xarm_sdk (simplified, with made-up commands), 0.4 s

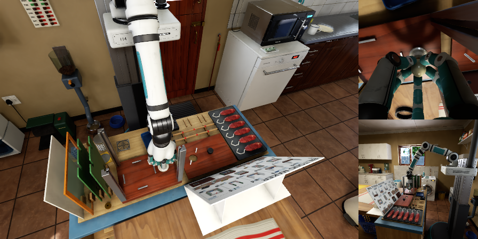R 614 -21 99, -1 0 -100, 90 43 -1, 23, tips 0 -19 146, 18 -7 146, 12 16 146, -12 15 146, -18 -7 146. Base. Camera 940 -98 757, -60 25 -76, 35 94 4
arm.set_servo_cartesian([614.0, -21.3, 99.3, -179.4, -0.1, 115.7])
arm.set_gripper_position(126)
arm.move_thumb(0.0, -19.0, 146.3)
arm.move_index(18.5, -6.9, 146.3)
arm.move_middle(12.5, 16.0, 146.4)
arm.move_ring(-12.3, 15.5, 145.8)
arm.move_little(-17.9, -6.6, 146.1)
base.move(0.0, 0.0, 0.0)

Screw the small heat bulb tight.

arm.set_servo_cartesian([615.3, -20.9, 99.5, -179.6, -0.1, 115.9])
arm.set_gripper_position(157)
arm.move_thumb(0.0, -22.4, 146.3)
arm.move_index(22.0, -7.8, 146.3)
arm.move_middle(14.7, 18.5, 146.7)
arm.move_ring(-14.6, 17.9, 146.1)
arm.move_little(-21.3, -7.5, 146.1)
base.move(0.1, 0.0, 0.0)
